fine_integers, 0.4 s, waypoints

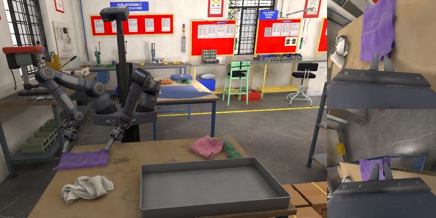R 389 -351 28, 60 -25 -76, -79 0 -62, 14. L 397 -94 32, 53 -53 -67, -79 0 -62, 14. Base. Camera 1581 164 665, -95 7 -32, 9 100 -3
38942,-35075,2844,-18236,19974,-9075,1384,39710,-9419,3182,-17796,21610,-12466,1391,0,0,0

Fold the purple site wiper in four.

36986,-34279,5317,-18229,19975,-9081,1384,38046,-7713,5367,-17795,21603,-12473,1391,-1,14,0
